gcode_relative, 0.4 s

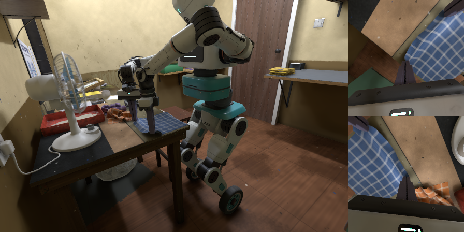R 465 -102 783, -1 0 -100, 77 -64 -1, 2. L 449 95 785, 0 1 -100, -64 -77 -1, 2. Base. Camera 714 744 1134, -47 -79 -38, -84 53 -6

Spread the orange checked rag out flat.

T1 G91 G1 X32.8 Y-2.5 Z0.2 A0.0 B0.0 C-3.9 S2.7
T2 G91 G1 X43.5 Y-0.9 Z-2.8 A-0.3 B0.1 C-4.0 S3.3
